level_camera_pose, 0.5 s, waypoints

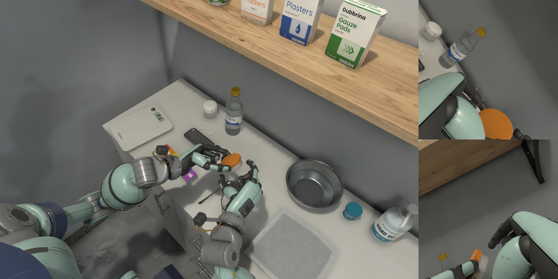R 59 608 383, -18 34 92, 88 -37 31, 46, tips 15 4 125, 15 86 125, 6 44 74, -10 40 66. L 35 609 414, 97 15 -20, -15 -31 -94, 32, tips 19 -15 124, 13 -80 125, 6 -46 62, -10 -43 56. Camera 1647, -2 78 63, 100 2 0
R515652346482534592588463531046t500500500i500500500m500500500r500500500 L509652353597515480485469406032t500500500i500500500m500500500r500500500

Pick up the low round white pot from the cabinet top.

R513653351482535592587463531044t500502500i500501500m500500501r500500501 L509652353597515480485469406017t499460487i507541487
